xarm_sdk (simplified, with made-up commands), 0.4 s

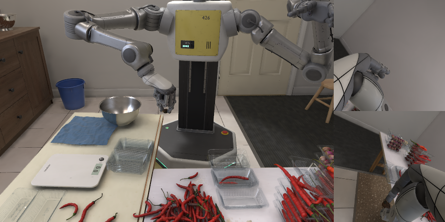R 564 -73 166, -3 2 -100, 32 95 1, 6, tips 16 35 134, 17 66 136, 7 48 70, -11 45 62. L 493 384 500, 84 -54 -10, -54 -84 4, 104, tips 9 10 133, 25 -112 135, 6 -113 135, -11 -113 131. Camera 1417 99 582, -88 -17 -44, -19 98 -1
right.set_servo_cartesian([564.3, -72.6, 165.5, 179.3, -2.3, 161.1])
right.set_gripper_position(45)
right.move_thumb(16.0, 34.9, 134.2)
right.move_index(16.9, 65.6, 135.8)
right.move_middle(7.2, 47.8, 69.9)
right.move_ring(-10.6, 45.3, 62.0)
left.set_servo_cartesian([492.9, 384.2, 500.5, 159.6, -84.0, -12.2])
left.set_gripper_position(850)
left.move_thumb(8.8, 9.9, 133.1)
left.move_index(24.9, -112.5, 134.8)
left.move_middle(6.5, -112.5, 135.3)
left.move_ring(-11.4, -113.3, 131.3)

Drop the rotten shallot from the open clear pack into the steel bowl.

right.set_servo_cartesian([510.5, -158.4, 159.7, 179.8, -9.3, 161.0])
right.set_gripper_position(0)
right.move_thumb(16.9, 42.5, 132.3)
right.move_index(17.9, 58.0, 133.8)
right.move_middle(7.2, 47.7, 69.8)
left.set_servo_cartesian([493.0, 384.0, 500.4, 160.1, -83.9, -12.6])
